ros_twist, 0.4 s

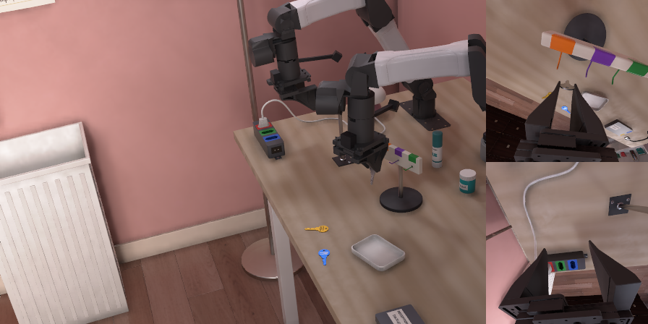R 399 -298 127, -4 -3 -100, -5 100 -3, 75. L 377 81 120, 5 0 -100, -43 90 -3, 24. Camera 909 1376 964, -15 -85 -50, -96 25 -13

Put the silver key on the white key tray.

right_twist: {linear: {x: 0.000, y: 0.000, z: 0.000}, angular: {x: 0.00, y: 0.00, z: 0.00}}
right_gripper: {position: 0.075}
left_twist: {linear: {x: 0.066, y: 0.160, z: -0.040}, angular: {x: 0.29, y: -0.24, z: 0.64}}
left_gripper: {position: 0.023}
